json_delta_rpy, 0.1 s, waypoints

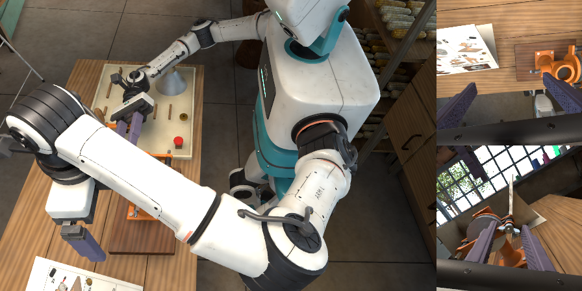R 503 98 158, 1 100 0, 79 -1 -62, 47. L 470 350 311, 0 0 -100, 4 -100 0, 128. Base. Camera 305 577 835, -6 -59 -80, -100 2 6

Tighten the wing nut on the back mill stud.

{"right": {"position": {"x": 0.1, "y": 0.1, "z": 0.8}, "rotation": {"roll": 0.1, "pitch": 0.5, "yaw": 0.0}, "grip": 0.22}, "left": {"position": {"x": 0.7, "y": -0.2, "z": -0.1}, "rotation": {"roll": -0.4, "pitch": 0.0, "yaw": 0.0}}}
